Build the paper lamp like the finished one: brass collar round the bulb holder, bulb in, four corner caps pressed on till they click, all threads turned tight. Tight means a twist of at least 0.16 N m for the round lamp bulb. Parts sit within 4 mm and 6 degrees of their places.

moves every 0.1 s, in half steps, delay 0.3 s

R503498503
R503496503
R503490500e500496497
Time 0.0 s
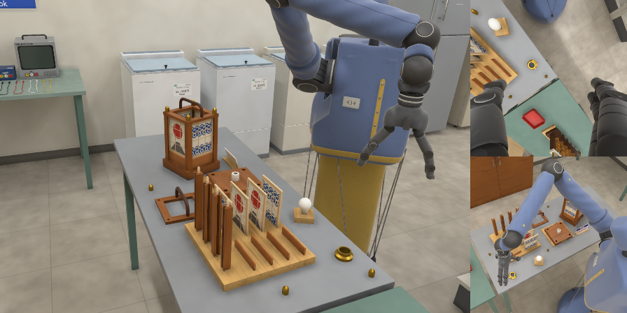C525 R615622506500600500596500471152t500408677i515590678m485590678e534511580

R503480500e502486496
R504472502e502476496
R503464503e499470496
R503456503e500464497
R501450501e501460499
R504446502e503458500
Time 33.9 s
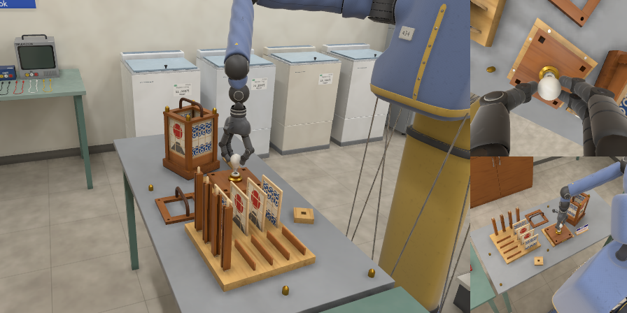C525 R505672616500600500420500561036t500470676i515528678m485528678e512522704

R502512500
R502508500
R502508500
R504508500
R502496498
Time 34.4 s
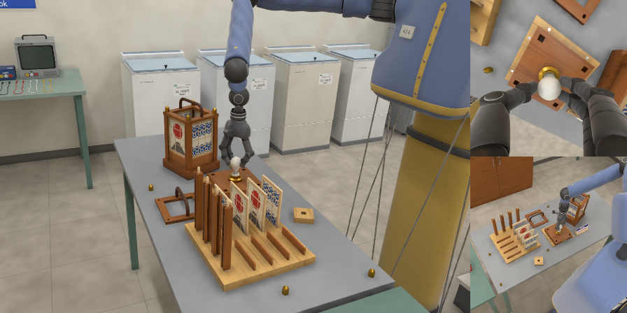C525 R505675616500600501421500561036t500470676i515528678m485528678e512525703

hold
hold
hold
hold
hold
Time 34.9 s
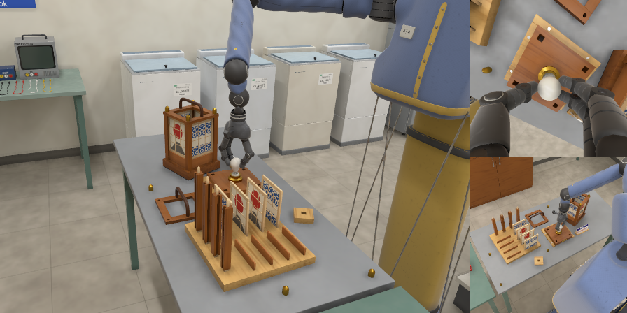C525 R505676616500600501421500561036t500470676i515528678m485528678e512525703

R502496498498524500500
R502496496498550500500
R500496498500574500500
R500496496500590500500e504520510
R500496496500598500500
R500496496500600500500
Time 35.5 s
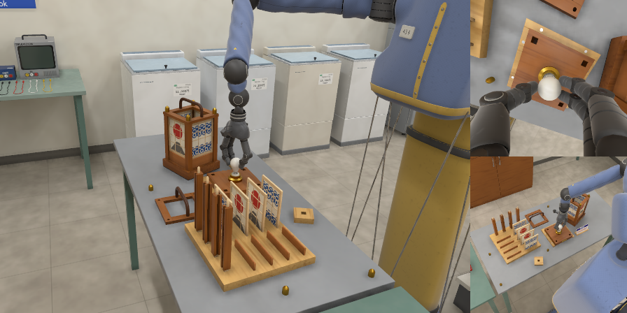C525 R505676616500600500437500578036t500470676i515528678m485528678e512527705

R500496498500598500500e504522508
R500496498500598500500
R500496498500600500500
R498496498500600500500
R500496498500598500500e504518506
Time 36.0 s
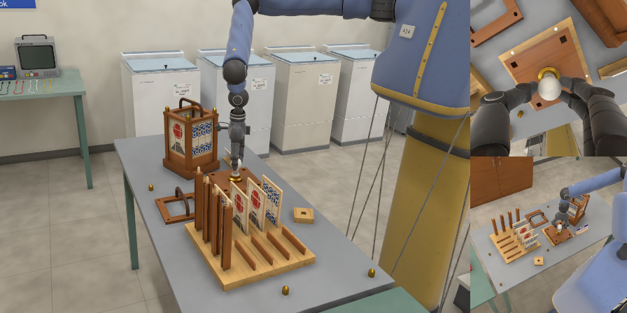C525 R505676616500600500520500598036t500470676i515528678m485529678e513532707

R500496498500600500500
R500496500500600500500
R500496500500600500500
R500496500500598500500e506520508
R500496500500598500500
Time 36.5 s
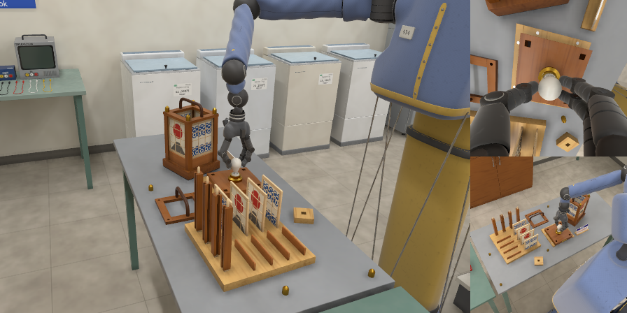C525 R505676616500600501589499545036t500471676i515529678m485529678e514537710

R500496498500600500500e506516510
R502496498500600500500
R502496498500600500500i500487496
R502496498500600500500e506518508
R502496498500598500500
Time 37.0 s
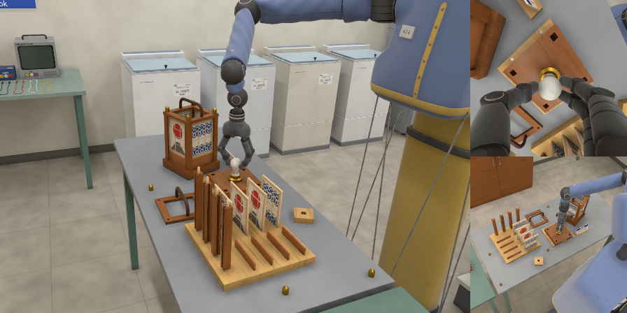C525 R505676617501600500591499458036t500471676i515529678m485529678e516542712

R502496498500598500500
R502496498500600500500e506518506
R502496498500598500500
R502496496500598500500e504512504
R502496496500598500500
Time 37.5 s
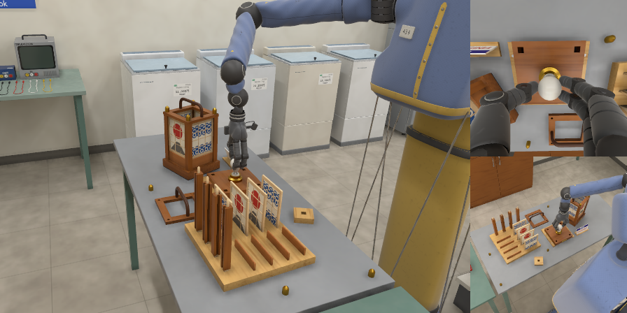C525 R505676617501600500524500403036t500471676i515528678m485529678e517547715

R502496496500600500500
R502496498500600500500e506516506
R502496498500590500500
R502496496500574502500
R500496498500548502500
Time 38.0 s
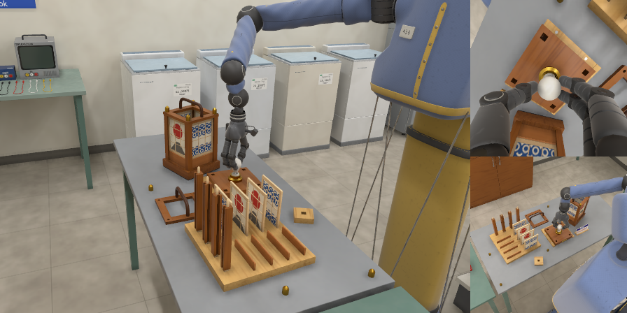C525 R506676617501600500439501421036t500470676i515528678m485528678e519551716

R500496498
R500496498498504500500
hold
R502496500500500500500
hold
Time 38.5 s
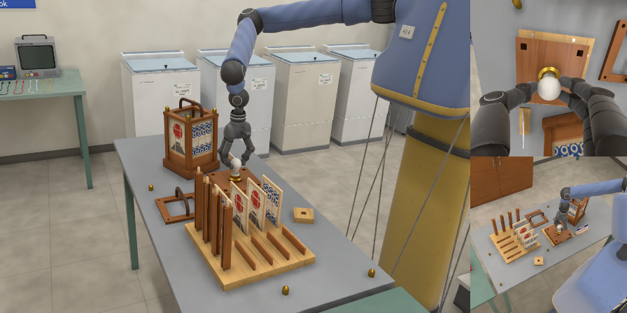C525 R506676617501600500410501457036t500470676i515527678m485528678e519553716

hold
hold
hold
hold
hold
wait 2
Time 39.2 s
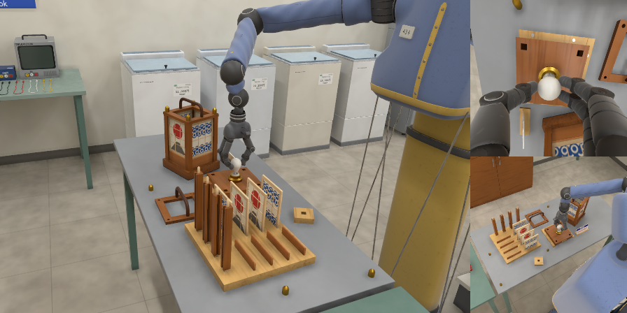C525 R506676617501600500410501457037t500469677i515528678m485529678e519553716

Rt500509497i500493498m500494499
Rt500502500i500498500m500499500
Rt500499500i500501500m500501500
Rt500498500i500502500m500502500
R504498500t500497500i500503500m500503500
hold
Rt500499500
Ri500502500m500501500
R502496498500494500500m500501500
R502496498500470502500
R500496498500444502500m500501500
R500496500500422500500
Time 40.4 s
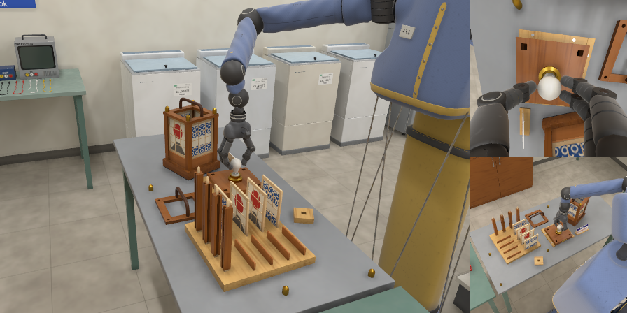C525 R506676617501600500410501456044t500466677i515532678m485532678e519553717

R500496500500408500500e496486498
R502498500500400500500
R502498500500400500500e494482494
R502498500500400500500
R502496498500400502500
